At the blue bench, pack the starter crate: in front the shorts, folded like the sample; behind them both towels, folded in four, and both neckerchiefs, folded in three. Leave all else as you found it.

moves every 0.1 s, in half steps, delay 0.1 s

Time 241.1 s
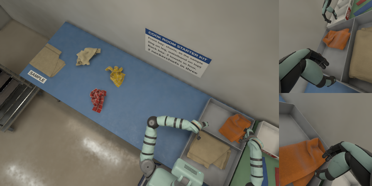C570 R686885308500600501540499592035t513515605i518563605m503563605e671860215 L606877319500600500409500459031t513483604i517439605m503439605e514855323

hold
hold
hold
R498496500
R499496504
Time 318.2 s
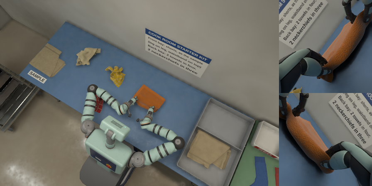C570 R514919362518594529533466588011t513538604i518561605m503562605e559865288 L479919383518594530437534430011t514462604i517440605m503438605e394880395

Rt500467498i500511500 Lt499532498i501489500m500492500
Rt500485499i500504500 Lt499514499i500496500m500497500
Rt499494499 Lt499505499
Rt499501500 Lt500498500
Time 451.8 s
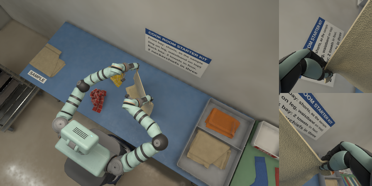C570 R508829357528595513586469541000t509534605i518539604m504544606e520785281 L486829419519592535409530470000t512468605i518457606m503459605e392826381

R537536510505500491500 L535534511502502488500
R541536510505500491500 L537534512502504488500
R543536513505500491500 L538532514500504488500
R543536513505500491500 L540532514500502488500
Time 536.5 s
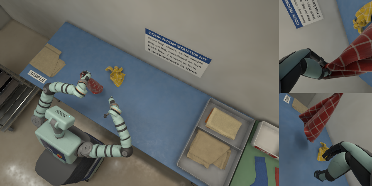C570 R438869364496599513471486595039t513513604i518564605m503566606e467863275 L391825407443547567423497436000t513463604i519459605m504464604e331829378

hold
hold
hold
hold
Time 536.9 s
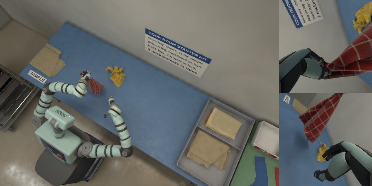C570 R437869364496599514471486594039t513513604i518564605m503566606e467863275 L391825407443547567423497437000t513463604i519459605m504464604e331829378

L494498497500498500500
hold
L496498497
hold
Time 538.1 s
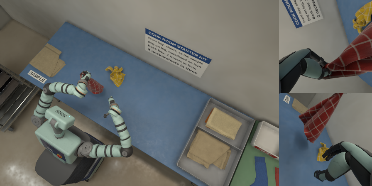C570 R437869364496599514471486594039t513513604i518564605m503566606e467863275 L391825406442547567423497436000t513463604i519458605m504464604e331829377

hold
hold
hold
hold
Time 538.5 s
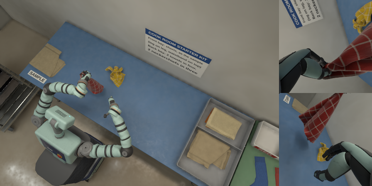C570 R437869364496599514471486595039t513513604i518564605m503566606e467863275 L391825406442547567423497436000t513463604i519458605m504464604e331829377

hold
hold
hold
hold
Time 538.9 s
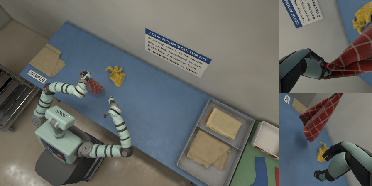C570 R437869364496599514471486595039t513513604i518564605m503566606e467863275 L391825406442547567423497436000t513463604i519458605m504464604e331829377

R500496500e498494502 L494498497498506498500
R502496500e500498502 L495498495498512498500
R502496502e501502506 L493496493496518497500
R506496503498500500500 L491494491494522497500
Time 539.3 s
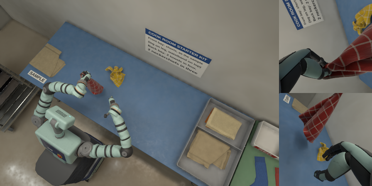C570 R438869364496599513470486595039t513513604i518564605m503566606e467862275 L391825406446548569420497440000t513464604i519459605m504464604e330829379

R508496501498498500500 L491498493494524497500
R508498503 L493496493494524497500
R508498503 L493496493492524497500
R506496503498500498500 L493496491492524497500
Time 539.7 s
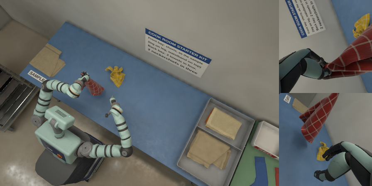C570 R440870365496599513470487594039t513513604i518564605m503566606e467862275 L390825405460552576411497455000t512464604i519459605m504464604e325831385

R506496503 L493496493494524497500
R506496503500498500500 L493498493494524497500
R506496503500498500500 L493498493492524497500
R506496503 L493496493492526499500i495525485
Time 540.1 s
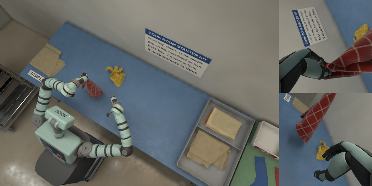C570 R442869366496599512469488594039t513513604i518564605m503566606e467862276 L390825403476556579404497473000t512464604i519459605m503464604e322835390

R506496503498500500500 L493496493494526499500
R506496503 L493496493494524497500
R503496505498498498500 L493496493492524497500
R503498505 L491496493492524497500
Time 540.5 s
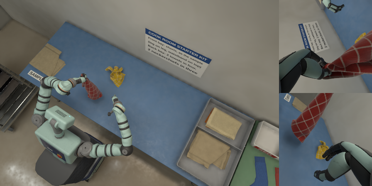C570 R444869367496599511469488594039t513513604i518564605m503566606e467863277 L390825402492560579400498492000t512464604i519459605m503464604e319839394

R505498505 L491498495494524497500
R505496505500498500500 L493498493494524499500
R503496505500496500500 L495496493494526501500
R503496505500496500500 L493496493496526501500
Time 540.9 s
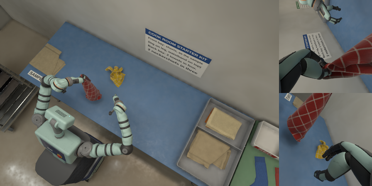C570 R446869368496599510467489594039t513513604i518564605m503566606e467863279 L390825401508564576401499511000t512464604i519459605m503464604e317843398

R503496505502496500500 L493498495495524503500
R503496505502494500500 L493496495495524503500
R503498505500494500500 L493496493495526503500
R503498505500496500500 L493496493495526503500
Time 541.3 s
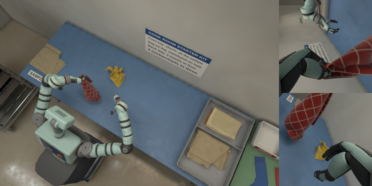C570 R447869369496599511463488592039t513513604i518564605m503566606e467863281 L389825399521567571405498530000t512464604i519459605m503464604e316846400

R503496505502496500500 L493498495495524503500
R503496505502494500500 L495498495495524503500
R503498505500494500500 L495496493495526503500
R503496507500496500500 L493496493495526503500
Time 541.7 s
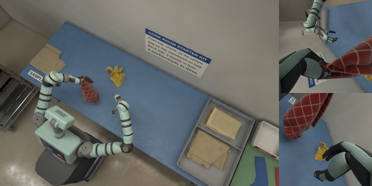C570 R449869371495599511459488591039t513513604i518564605m503566606e468864283 L389825398534570562414497550000t512464604i519460605m503463604e316849402

R503496507500496500500 L493496495495524503500e512518504
R503496505502496500500 L493496495496524501500
R503498505502494498500 L495498493495526503500
R503496505500494498500 L495498493495526503500
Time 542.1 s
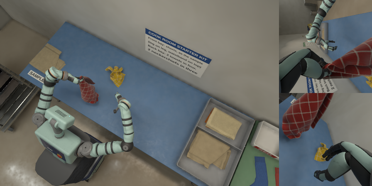C570 R450869372494599511457487589039t513513604i518564605m503566606e468865284 L388825397542573554423497564000t512464604i519460605m503463604e318851402

R503496505500496500500 L495496495495524503500
R503496505502496500500 L493496495495524503500
R503496505502494500500 L493496493495526503500
R501498504500494500500 L495498495495526503500
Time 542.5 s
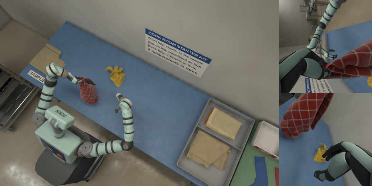C570 R451869374494599512453486587039t513513604i518564605m503566606e468865287 L388825395551576541439498579000t511464604i519460605m503463605e319851402

R503498505500496500500 L495498495495524503500
R503496505502496500500 L495496495496524501500
R502496502502496500500 L495496495498520502500
R500496502 L495496495498514502500
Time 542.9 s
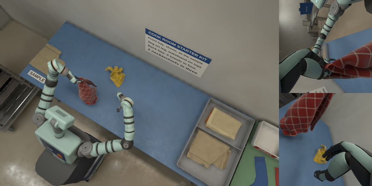C570 R452869375493599512450486585039t513513604i518564605m503566606e467866288 L388825394555578529453500589000t511464604i519460605m503463605e320851401

hold
hold
hold
hold
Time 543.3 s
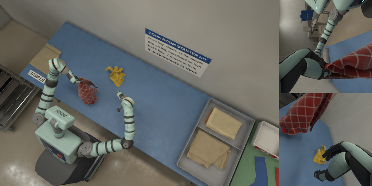C570 R453869375493599512449486585039t513513604i518564605m503566606e467866289 L388825393556579525459500591000t511464604i519460605m503463605e321851401

hold
hold
hold
hold
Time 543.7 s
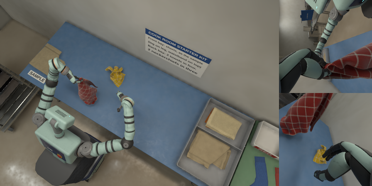C570 R453869375493599512449486585039t513513604i518564605m503566606e467866289 L388825393556579525459500591000t511464604i519460605m503463605e321851401

hold
hold
hold
hold
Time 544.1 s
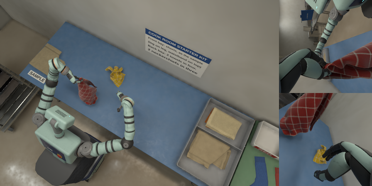C570 R453869375493599512449486585039t513513604i518564605m503566606e467866289 L388825393556579525459500591000t511464604i519460605m503463605e321851401

hold
hold
hold
hold
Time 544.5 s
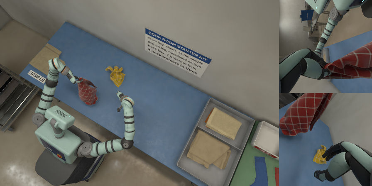C570 R453869375493599512449486585039t513513604i518564605m503566606e467866289 L388825393556579525459500591000t511464604i519460605m503463605e321851401

hold
hold
hold
hold
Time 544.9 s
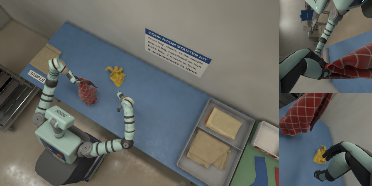C570 R453869375493599512449486585039t513513604i518564605m503566606e467866289 L388825393556579525459500591000t511464604i518460605m503463605e321851401

hold
hold
hold
Rm500499499
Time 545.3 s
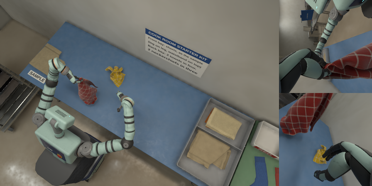C570 R453869375493599512449486585039t513513604i518564605m503566606e467866289 L388825393556579525459500591000t511464604i518460605m503463605e321851401

R494498501497502504500t500503500i500499500m500498499
R489502504496506510500t500507499i500496499m500497499
R482504509494512515500t500502500i500499500m500499500
R478506513493516521500t500499500i500501500
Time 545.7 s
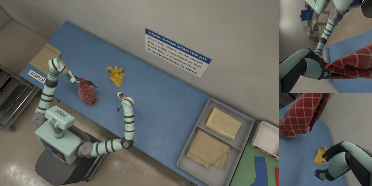C570 R451870377486599510454485588032t513518604i518562605m503563605e467866289 L388825393556579525459500591000t511464604i518460605m503463605e321851401

R476506512492518523500
R476506512492518523500m500501500
R475508514492518523500
R475508514492518523500
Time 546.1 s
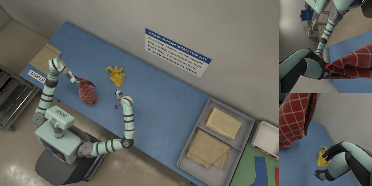C570 R445872380470595507470484594036t513515604i518564605m503564605e468868290 L388825393556579525459500591000t511464604i518460605m503463605e321851401

R473508516490518523500
R473508516493516521500
R471508516493516521500
R471508516492518523500
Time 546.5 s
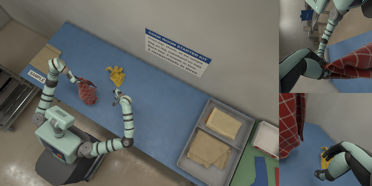C570 R440875383457590505483486598037t513515604i518564605m503564605e468869291 L388825393556579525459500591000t511464604i518460605m503463605e321851401

R471508516492518523500
R471510516492518523500
R471510516497518522500
R471510516501518522500
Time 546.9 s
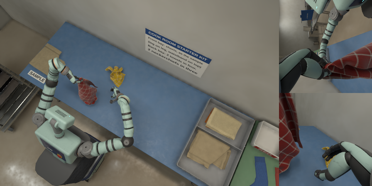C570 R434877387442581507499491600037t513515604i518564605m503564605e468870292 L388825393556579525459500591000t511464604i518460605m503463605e321851401

R469508515503518523500e502508498
R469510515504518523500e502508498
R467510517504518523500
R467510519504518523500
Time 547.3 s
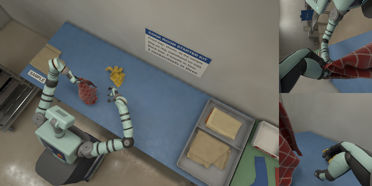C570 R426880392429568519516490598037t513515604i518564605m503564605e468872291 L388825393556579525459500591000t511464604i518460605m503463605e321851401

R467512519504518523500
R465510519504518523500
R464512521504518523500
R462512520504518523500
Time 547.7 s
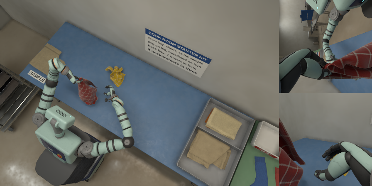C570 R420882396423556529529491595037t513515604i518564605m503564605e469873291 L388825393556579525459500591000t511464604i518460605m503463605e321851401

R462512520503518523500
R464510521503518523500
R469508515503514519500
R476506510504510513500e497508518
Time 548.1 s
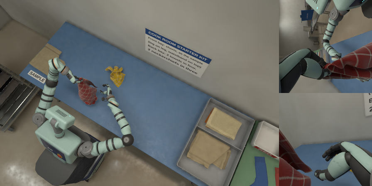C570 R412885401419542541543495590037t513515604i518564605m503564605e468872294 L388825393556579525459500591000t511464604i518460605m503463605e321851401

R487500506503506507500
hold
R496498497
hold
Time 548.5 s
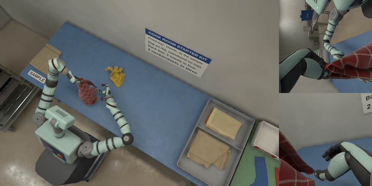C570 R410885403418537544546496589037t513515604i518564605m503564605e467873296 L388825393556579525459500591000t511464604i518460605m503463605e321851401

hold
R492498499
R486498500
R477500503
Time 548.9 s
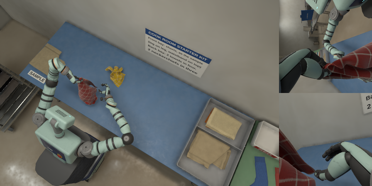C570 R409886403418537544546496589037t513515604i518564605m503564605e467874296 L388825393556579525459500591000t511464604i518460605m503463605e321851401

R473500504
R473500506
R475500506
R474498508
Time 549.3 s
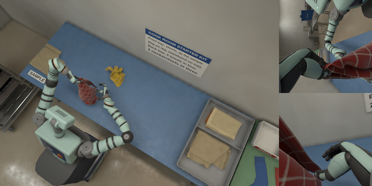C570 R404886404418538544546496589037t513515604i518564605m503564605e467876300 L388825393556579525459500591000t511464604i518460605m503463605e321851401

R474496510
R474498510
R476498510
R480498509
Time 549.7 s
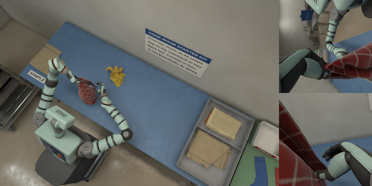C570 R398886407418538544546496589037t513515604i518564605m503564605e465879306 L388825393556579525459500591000t511464604i518460605m503463605e321851401

R487498508
R493496503
R496496499 L498498498
hold
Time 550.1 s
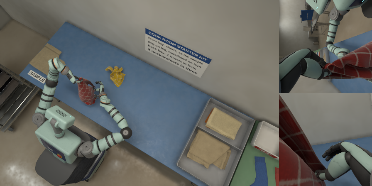C570 R397886408418538544546496589037t513515604i518564605m503564605e464880308 L388825393556579525459500591000t511464604i518460605m503463605e321851401

hold
hold
hold
hold
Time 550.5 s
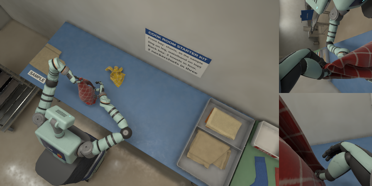C570 R397886408418538544546496589037t513515604i518564605m503564605e464880308 L388825393556579525459500591000t511464604i518460605m503463605e321851401

R499498496
hold
hold
hold
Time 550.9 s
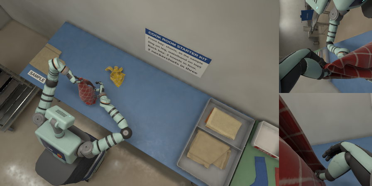C570 R397887408418538544546496589037t513515604i518564605m503564605e464880308 L388825393556579525459500591000t511464604i518460605m503463605e321851401

hold
hold
hold
hold
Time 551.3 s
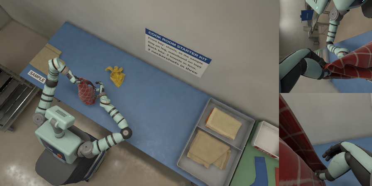C570 R397887408418538544546496589037t513515604i518564605m503564605e464880308 L388825393556579525459500591000t511464604i518460605m503463605e321851401

hold
Rt500505500i500496500m500496500
hold
R497496495i500496500m500496500
Rt500503500i500496500m500496500
R497498495t500503500i500496500m500496500
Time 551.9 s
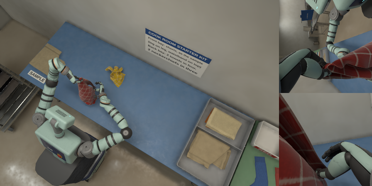C570 R397886408418538544546496589028t513520604i518560605m503560605e464880308 L388825393556579525459500591000t511464604i518460605m503463605e321851401

Ri500496500m500496500
R496498497t500503500i500496500m500496500
R496496497t500503500i500496500m500496500
R497496495t500503500i500496500m500496500
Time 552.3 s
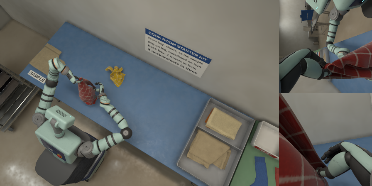C570 R396887407418538544546496589020t513523604i518555605m503555605e464880308 L388825393556579525459500591000t511464604i518460605m503463605e321851401

R497498495t500503500i500496500m500496500
R497498495t500503500i500496500m500496500
Rt499503500i500496500m500496500
R496496497t499504500i500496500m500495500
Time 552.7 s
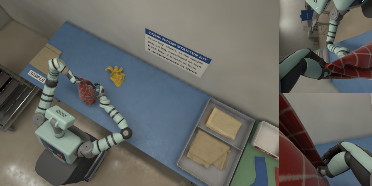C570 R396887407418537544546496589012t513526604i518550605m503550605e464880307 L388825393556579525459500591000t511464604i518460605m503463605e321851401

R497498495t500504500i500496500m500495500
Rt500504500i500496500m500495500
Rt500504500i500496500m500495500
Rt500504500i500495500m500495500
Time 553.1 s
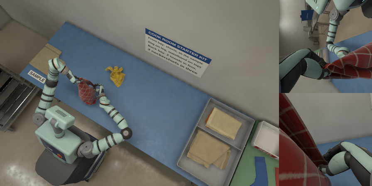C570 R396887406418538544546496589003t513530604i518546605m503545605e464880307 L388825393556579525459500591000t511464604i518460605m503463605e321851401

Rt500504500i500495500m500495500
Rt500505500i500495499m500495500
Ri500494498
Rt501510497i499493498m500496498
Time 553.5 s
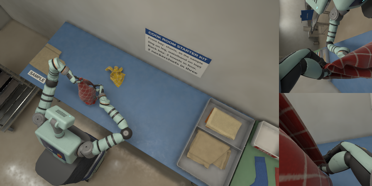C570 R396887406418538544546496589000t513530606i518543606m503541607e464880307 L388825393556579525459500591000t511464604i518460605m503463605e321851401

Rt502524490i498485493m501491495
Rt504535480i497477487m502487491
Rt505538478i497475485m502486491
Rm502489493
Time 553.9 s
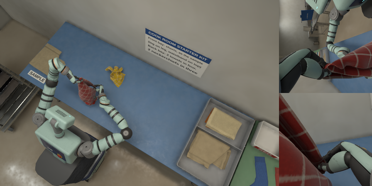C570 R396887406418538544546496589000t513533605i518542605m503537604e464880307 L388825393556579525459500591000t511464604i518460605m503463605e321851401

Rt505535479
Ri496475486
Rm501492495
hold
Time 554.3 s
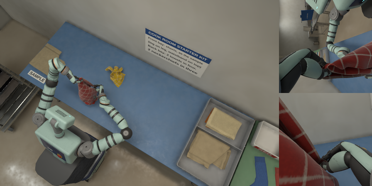C570 R396887406418538544546496589000t512536604i518542606m503535603e464880307 L388825393556579525459500591000t511464604i518460605m503463605e321851401

Rm501491495
hold
Rm501491494
Ri495475485
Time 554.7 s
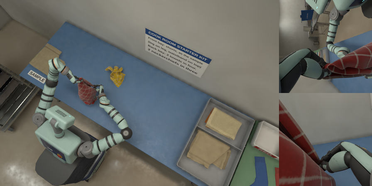C570 R396887406418538544546496589000t513536604i519542605m504535604e464880307 L388825393556579525459500591000t511464604i518460605m503463605e321851401

Rt505534479
hold
hold
hold
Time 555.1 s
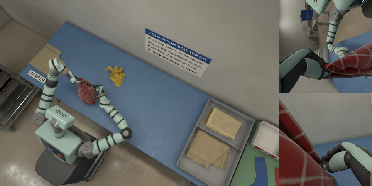C570 R396887406418538544546496589000t513536604i519542606m504535604e464880307 L388825393556579525459500591000t511464604i518460605m503463605e321851401

hold
hold
hold
hold
